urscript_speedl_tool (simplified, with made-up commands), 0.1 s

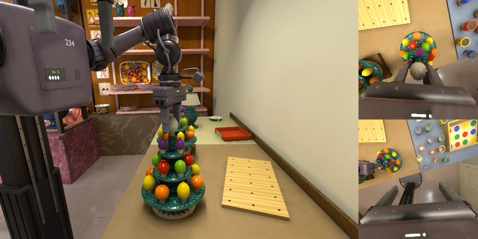R -145 -62 296, 0 100 0, -24 0 -97, 110. L -27 153 523, 0 100 0, -50 0 -87, 51. Base. Camera 1290, -1 25 97, 100 2 0

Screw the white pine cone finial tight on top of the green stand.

right: speedl(in_tool([0.000, 0.000, 0.000, 0.00, 0.00, 0.00]), a=5)
right: rq_move(0)
left: speedl(in_tool([-0.002, -0.002, -0.004, 0.00, 0.00, 0.00]), a=5)
left: rq_move(229)
set_base([0.000, 0.000, 0.00])
